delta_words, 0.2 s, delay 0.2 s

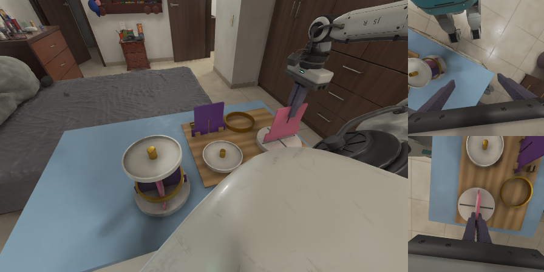R 314 338 502, 0 100 0, -31 0 95, 6. L -340 186 69, 0 100 0, -61 0 -79, 128. Base. Head -52 42. Camera 502, 0 67 74, 100 0 0

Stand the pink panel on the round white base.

R left 1 down 3 away 1 ccw 1 close 6 L right 0 B500500500 E500500
